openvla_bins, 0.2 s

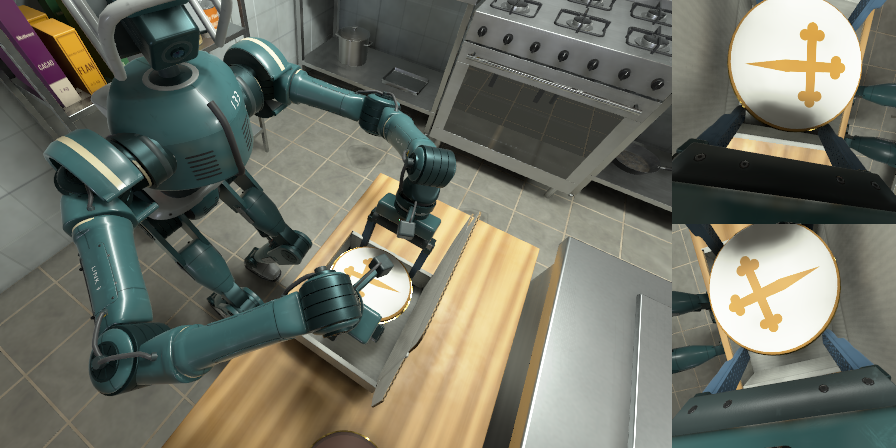R 24 158 550, 15 32 94, 82 48 -30, 102. L 107 66 622, -22 76 61, -82 -49 31, 102. Base. Camera 1458, 5 -57 -82

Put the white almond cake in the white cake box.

124 133 124 128 127 127 234 124 133 124 128 127 128 234 128 128 128
